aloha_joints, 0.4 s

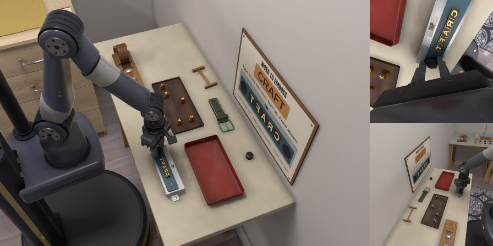R joints 28 23 113 0 43 -152, 347 -156 47, 0 -1 -100, -83 -56 0, 32. Torso joints 414. Base. Camera 116 -862 1117, 27 56 -78, 90 -44 0
[0.494, 0.409, 1.978, -0.007, 0.751, -2.650, 0.29, 0.414, 0.000, 0.000, 0.000]

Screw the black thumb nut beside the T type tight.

[0.493, 0.410, 1.976, -0.008, 0.755, -2.794, 0.13, 0.414, 0.000, 0.000, 0.000]
